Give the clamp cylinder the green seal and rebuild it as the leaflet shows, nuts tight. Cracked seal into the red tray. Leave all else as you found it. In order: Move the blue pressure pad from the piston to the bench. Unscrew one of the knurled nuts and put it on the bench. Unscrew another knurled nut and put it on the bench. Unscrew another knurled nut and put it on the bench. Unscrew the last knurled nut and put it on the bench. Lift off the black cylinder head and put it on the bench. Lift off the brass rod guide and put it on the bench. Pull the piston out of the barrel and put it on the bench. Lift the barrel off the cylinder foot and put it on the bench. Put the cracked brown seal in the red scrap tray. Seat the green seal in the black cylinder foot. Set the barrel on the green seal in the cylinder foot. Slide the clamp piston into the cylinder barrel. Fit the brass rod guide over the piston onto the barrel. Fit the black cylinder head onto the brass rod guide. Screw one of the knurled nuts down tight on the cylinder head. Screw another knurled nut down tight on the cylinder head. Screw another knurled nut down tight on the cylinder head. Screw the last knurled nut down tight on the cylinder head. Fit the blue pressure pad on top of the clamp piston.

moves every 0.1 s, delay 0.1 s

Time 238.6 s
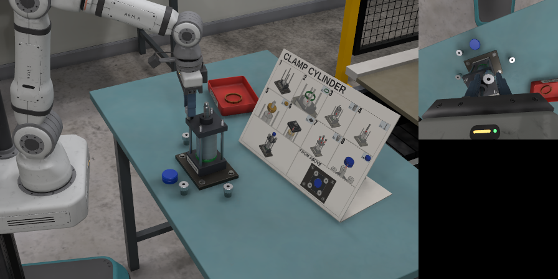C535 R489711579500600501475499597036e399632582

R500500500500453500500
R500500500500439500500
R500500500500437500500
R500500500500436500500
R500500500500436500500
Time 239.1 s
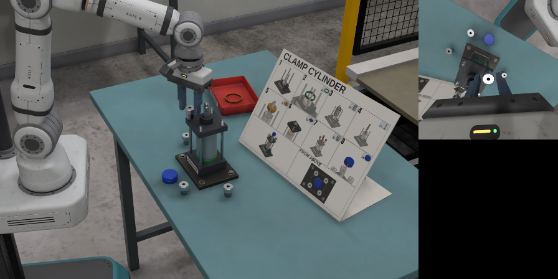C535 R489711579500600500403500523036e400632582

R500499500500437500500
R500499500500437500500
R500500499500437500500
R500500499500436500500
R500500500500436500500
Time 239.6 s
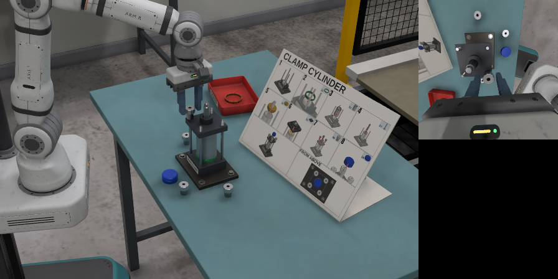C535 R489711579500600499427500431036e399632582

R500500500500437500500
R500500500500437501500
R500500500500437501500
R500500500500436500500
R499500500500436500500
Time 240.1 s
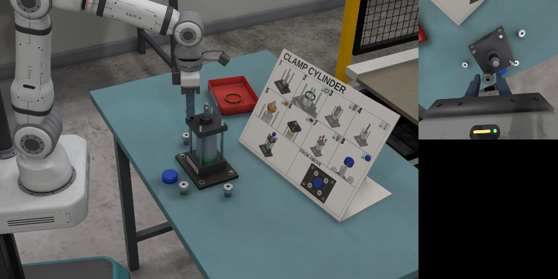C535 R489711579500600500540500408036e399632582

R500499500500437500500
R500500500500437500500
R500500500500436500500
R500500500500436500500
R500500500500437500500
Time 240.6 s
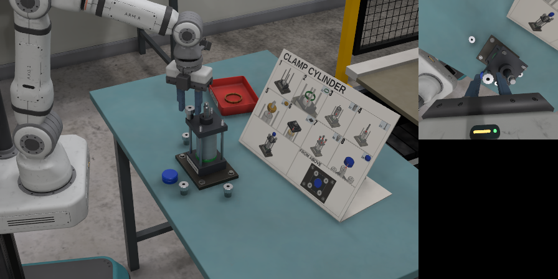C535 R489711579500600500599500483036e399632582

R500500500500437500500
R500499500500437500500
R500499500500436500500
R500500500500436500500
R500500500500441500478
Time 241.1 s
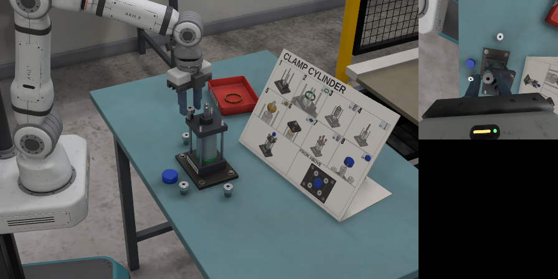C535 R489711579500600500550500587036e399632582

R500500500500461500500
hold
hold
hold
hold
R500500500500504500500
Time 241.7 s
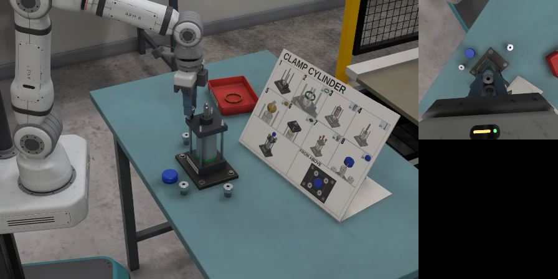C535 R489711579500600500528500596026e399632582

R500500500500524500500
R500500500500547500500
R500500500500561500500
R500500500500563500500
R500500500500563500500
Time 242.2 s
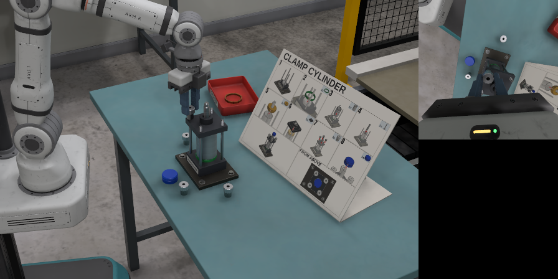C535 R489711579500600500581500559025e399632582

R500500500500564500500
R500500500500564500500
R500500500500564500500
R501500500500563500500
R501500500500563500500
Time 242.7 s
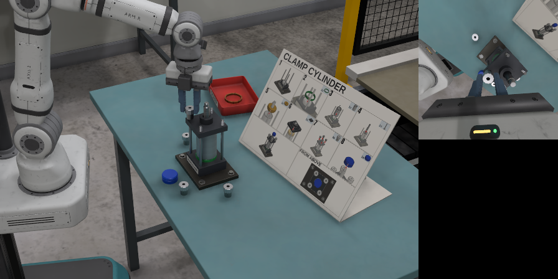C535 R489711579500600500583500445025e399632582

R501500500500563500500
R501500500500564500500
R501500500500564500500
R501500500500564500500
R501500500500563500500
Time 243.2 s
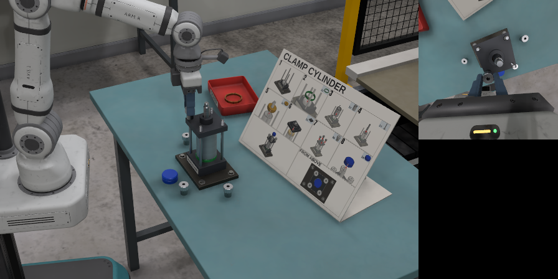C535 R489711579500600500499500400025e399632582

R501500499500563500500
R501500499500564500500
R501500499500564500500
R501500499500564500500
R501500499500563500500
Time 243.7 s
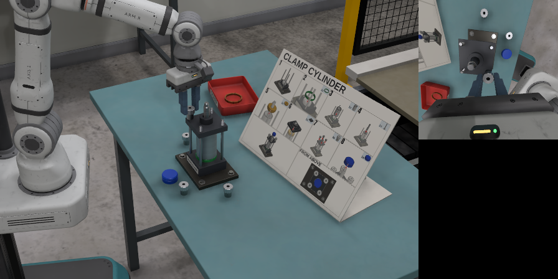C535 R489711580500600500410500456025e399632582

R501500499500563500500
R500500499500564500500
R500500499500564500500
R500500499500564500500
R500500499500563500500
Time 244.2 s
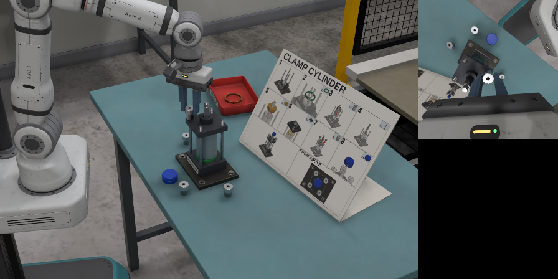C535 R489711580500600500428500569025e399632582

R500500499500559500500
R500500499500539500500
R500500499500517500500
hold
hold
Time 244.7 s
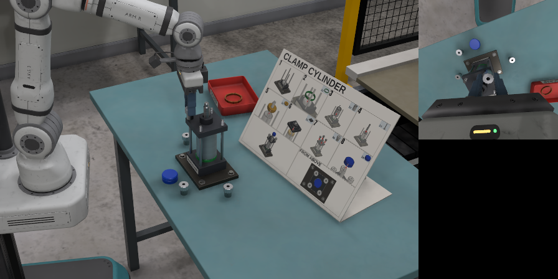C535 R489711579500600500477500597025e399632582

R499500499500499500510
hold
hold
R500500500
R500500501500496500500
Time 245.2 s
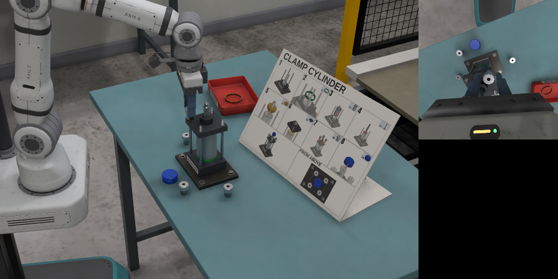C535 R489711579500600500476500597035e399632582

R500500501500476500500
R500500500500453500500
R500500500500439500500
R500500500500437500500
R500500500500436500500
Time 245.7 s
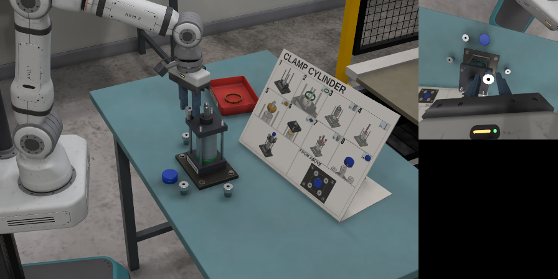C535 R489712579500600500416500554035e399632582

R500500500500436500500
R500500500500436501500
R500499500500437501500
R500499500500437500500
R500500499500437500500
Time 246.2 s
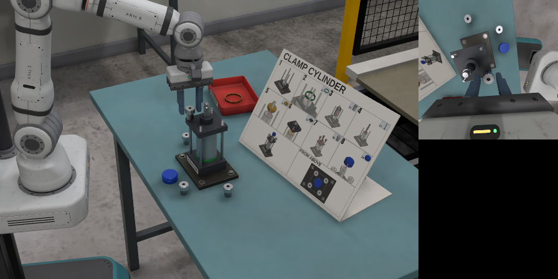C535 R489711579500600500414500449035e399632582

R500500499500437500500
R500500500500436500500
R500500500500436500500
R500500500500437500500
R500500500500437500500
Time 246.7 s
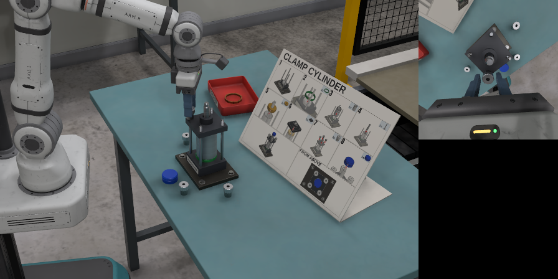C535 R489711579500600500507500400035e399632582

R500500500500437500500
R500499500500436500500
R500500500500436500500
R500500500500436500500
R500500500500437500500
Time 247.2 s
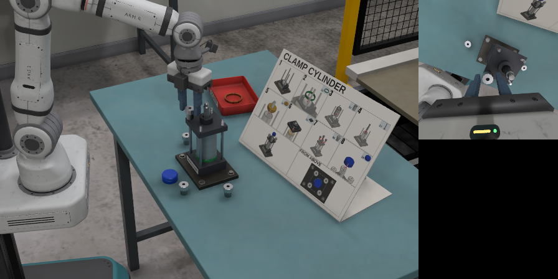C535 R489712579500600500593500462035e399632582

R500499500500437500500
R500500500500437500500
R500500500500436500500
R500500500500436500500
R500500500500437500500
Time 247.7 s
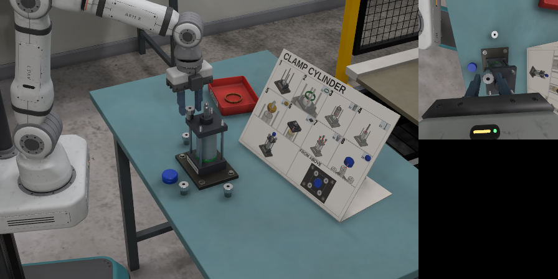C535 R489711579500600500575500566035e399632582

R499500500500441500478
R500500500500461500500
hold
R500499500500497500500
R500499500500504499490
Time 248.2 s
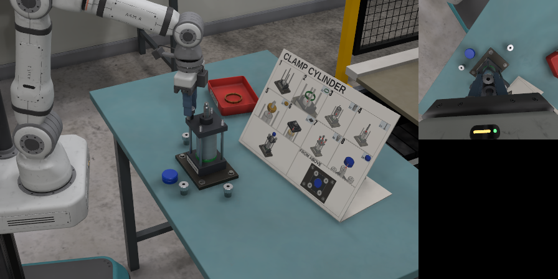C535 R489712579500600500528500596026e400632582

R500500500500525499490
R500500500500548500500
R500500500500560500500
R500500500500563500500
R500500500500564500500
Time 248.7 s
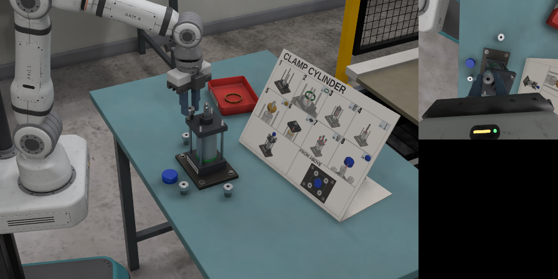C535 R489712579500600500592500540025e399632582

R500500500500564500500
R500500500500563500500
R500500500500563500500
R501500500500563500500
R501500500500564500500
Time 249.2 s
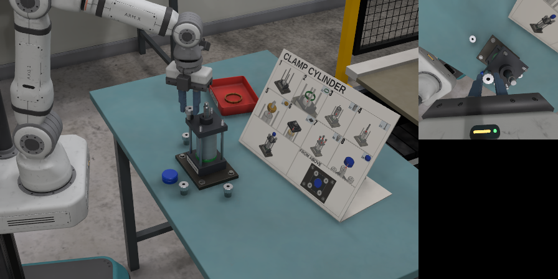C535 R489712579500600500577500436025e399632582

R501500500500564500500
R501500500500564500500
R501500500500563500500
R501500500500563500500
R501500500500563500500
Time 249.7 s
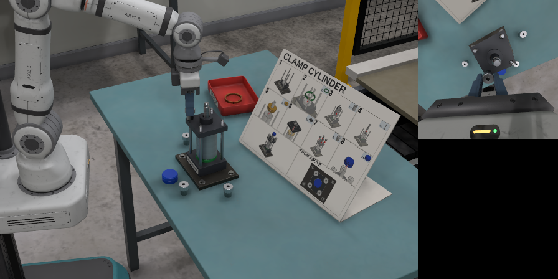C535 R489712579500600500488500401025e399632582

R501500499500564500500
R501500499500564500500
R501500499500564500500
R501500499500564500500
R501500499500563500500
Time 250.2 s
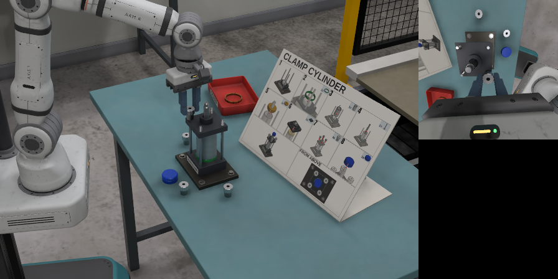C535 R489712580500600500406500467025e399632582

R501500499500563500500
R500500499500564500500
R500500499500564500500
R500500499500564500500
R500500499500563500500
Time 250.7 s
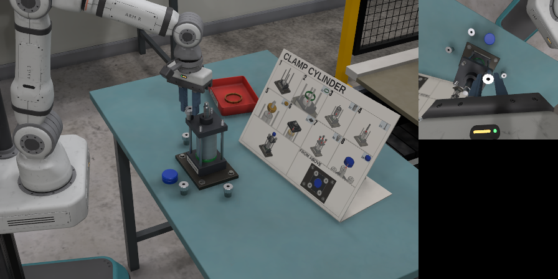C535 R489712580500600500436500577025e399632582

R500500499500559500500
R500500499500539500500
hold
R500500500500503500500
hold
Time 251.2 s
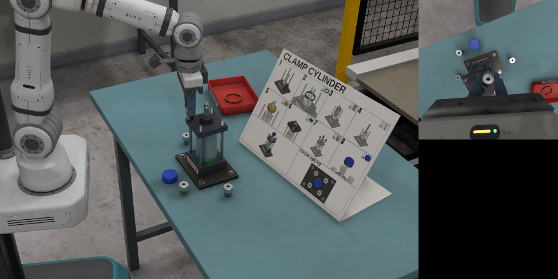C535 R489712579500600500477500597025e399632582

hold
R500500500500500500510
hold
hold
hold
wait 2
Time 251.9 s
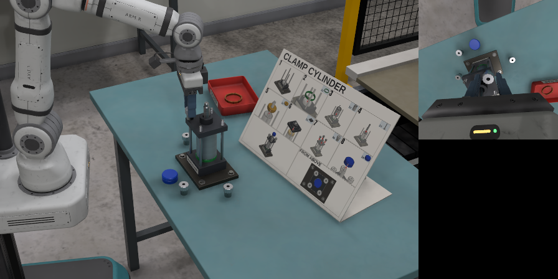C535 R489712579500600500477500597035e399632582

R500499500500488500500
R500499500500467500500
R500500500500451500500
R500500499500444500500
R500500499500443500500
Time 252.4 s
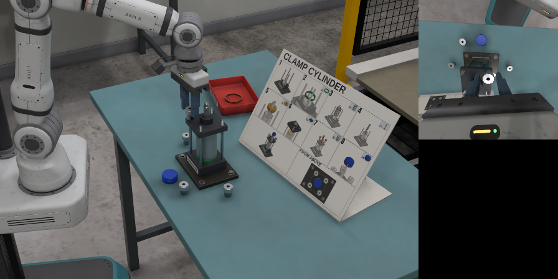C535 R489712579500600500427500569035e399632582

R500500500500444500500
R500500500500444501500
R500500500500444501500
R500500500500443500500
R499500500500443500500
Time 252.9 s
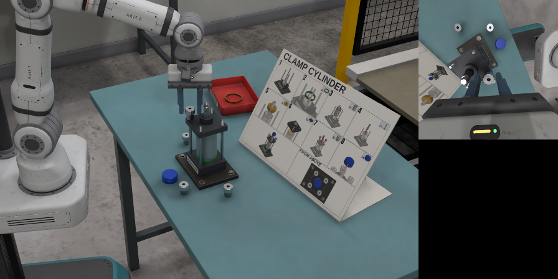C535 R489712579500600500405500467035e400632582

R499499500500444500500
R500500500500444500500
R500500500500444500500
R500500500500444500500
R500499500500455501478
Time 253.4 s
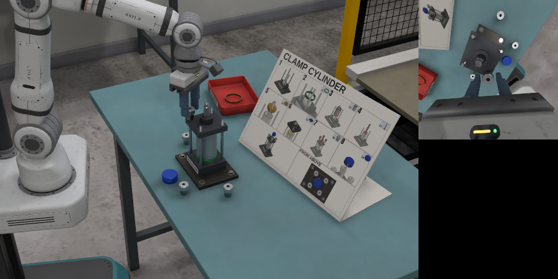C535 R489712579500600500474500404035e399632582

R500500500500476500500
R500500500500493500500
hold
hold
hold
R500500500500512500500
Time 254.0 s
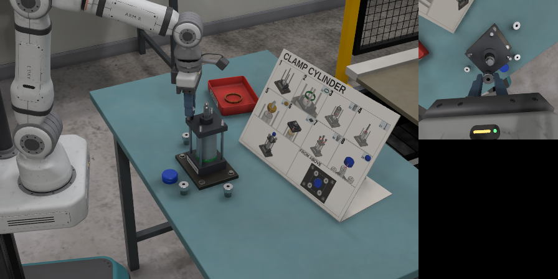C535 R489712579500600500486500401026e399632582

R500500500500533500500
R500500500500549500500
R500500500500555500500
R500500500500556500500
R500500500500557500500
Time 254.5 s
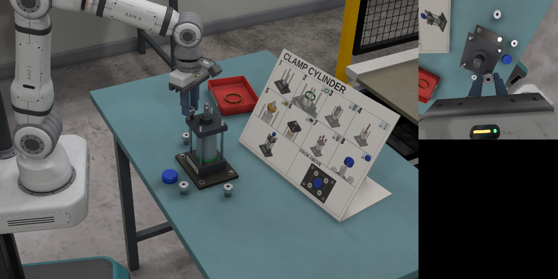C535 R489712579500600500427500432026e399632582

R500500500500557500500
R500500500500557500500
R500500500500556500500
R500500500500556500500
R500500500500556500500
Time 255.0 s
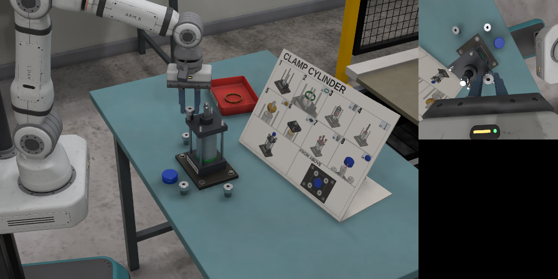C535 R489712579500600500403500523026e399632582

R501500500500557500500
R501500500500557500500
R501500500500557500500
R501500500500544500500
R501500500500523500500
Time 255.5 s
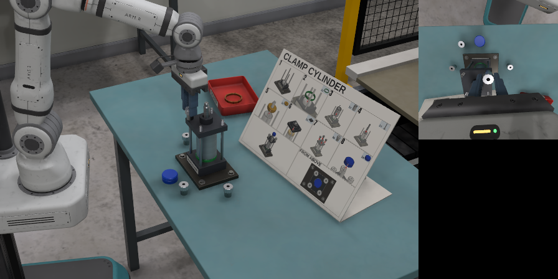C535 R489712579500600500465500594026e399632582

R501500500500507500500
hold
hold
R501500500500500500510
hold
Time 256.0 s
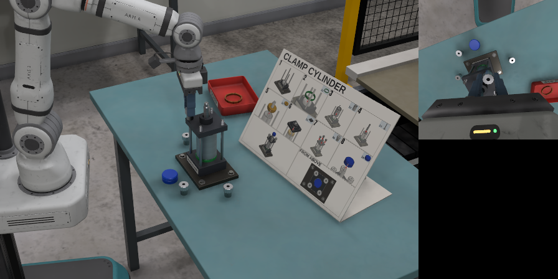C535 R489712579500600500477500597028e399632582

hold
hold
hold
hold
R500489500500499500500
R500478499500494500500
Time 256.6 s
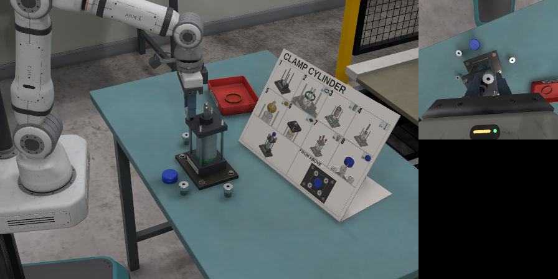C535 R489712579500600500477500597036e399632582

R503469496500475500500
R507469490500454500500
R515481481500442500500
R521498473500440500500
R525515468500440500500
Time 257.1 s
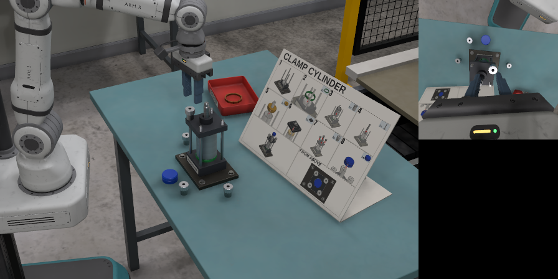C535 R495700573500600500417500556036e403632580

R526524467500440500500
R524530468500439500500
R523534470500439500500
R521537472500440499500
R520539474500440499500
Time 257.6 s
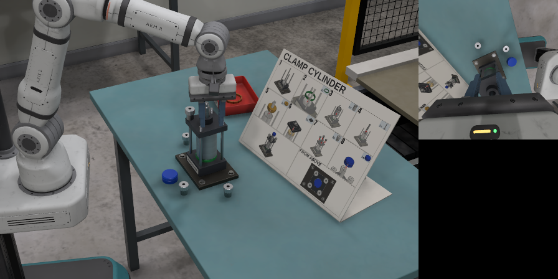C535 R507715557500600501410500456036e419637575

R518541477499440499500
R516542480499439499500
R512541484500439500500
R508539488500440500500
R505533493500440500500
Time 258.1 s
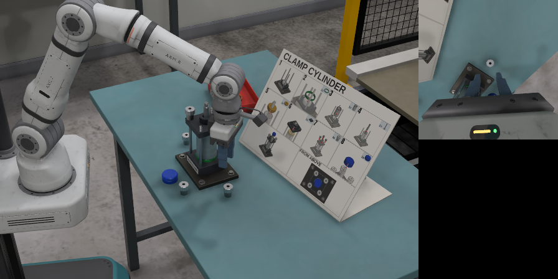C535 R514734548499600500484500401036e431643569

R502525497500444499500
R501513499500463499500
R500505500
R500500501499497500500
hold
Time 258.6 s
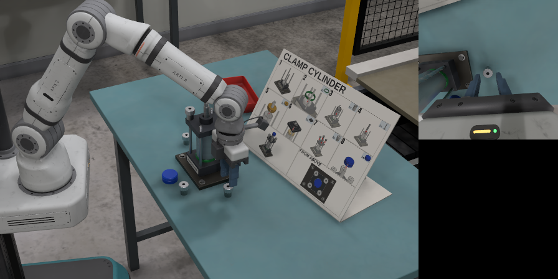C535 R515743547500600500546500411036e434644568

hold
R499509500
R499518500
R499521500
R500516500
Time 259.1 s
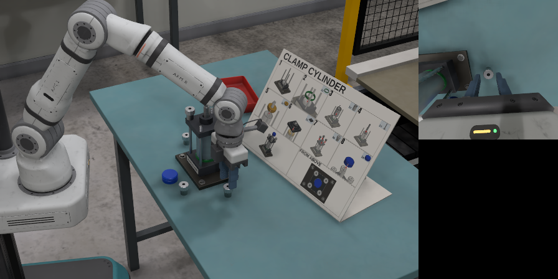C535 R515747547500600500546500411036e436646568

R500509500
R500504500
hold
R500499500500500500477
hold
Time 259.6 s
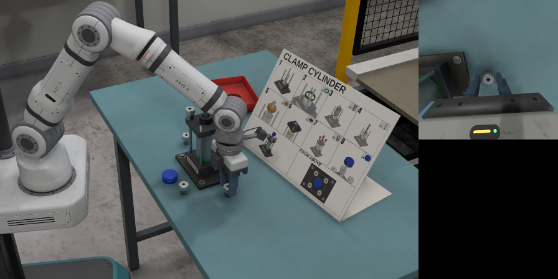C535 R515751547500600500546500411036e437646568

hold
hold
hold
hold
hold
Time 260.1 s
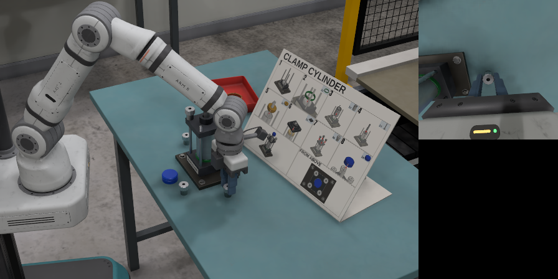C535 R515751547500600500546500411026e437646568

hold
R500489500
R500476500500497500500
R499461501500480500500
R499454503500460500500
R499450507500448500500
R498450512500445500500
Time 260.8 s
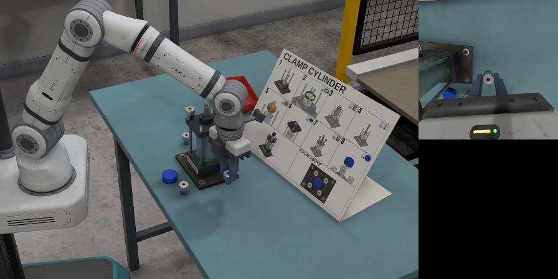C535 R515732548500600500581500441026e430642570

R497452518500444500500
R496454524500444501500
R496459530500444501500
R495464533501445500500
R495471534501445500500
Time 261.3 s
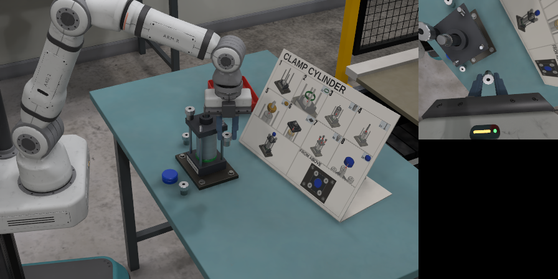C535 R513710561500600500594500534026e422638576

R495479532501444500500
R496491526500444500500
R497500518500448500500
R498503510500466500500
R500501503500486500500
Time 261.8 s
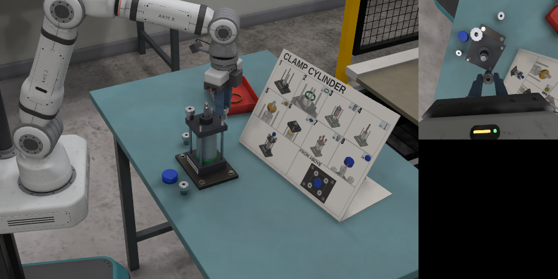C535 R511706572500600500538500592026e419636579

R500500500
hold
hold
R500503500
R500506500
R499508500
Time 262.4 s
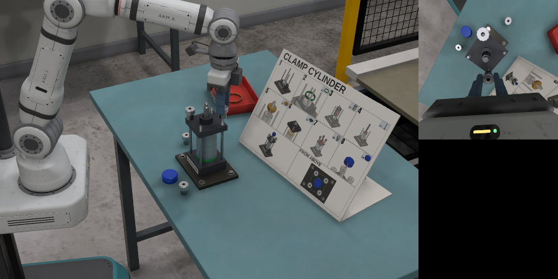C535 R511707573500600500533500594026e419637579

R499508500
R500508500
R501508500
R500505500
hold
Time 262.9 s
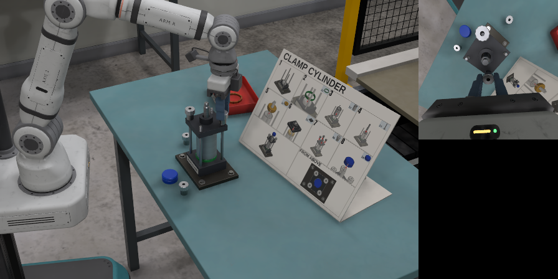C535 R511711573500600500533500594026e420637579

hold
R500501500500524500500
R500501500500549500500
R500501500500563500500
R500501500500564500500
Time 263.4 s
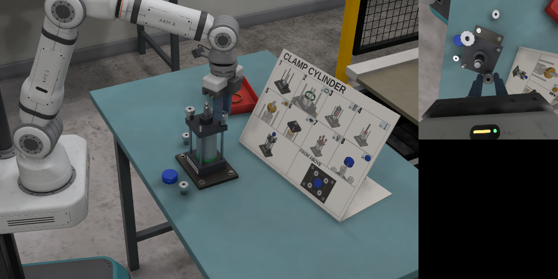C535 R511711573500600500583500555026e420637579

R500501500500564500500
R500501499500564500500
R500501499500564500500
R500501499500564500500
R500501499500564500500
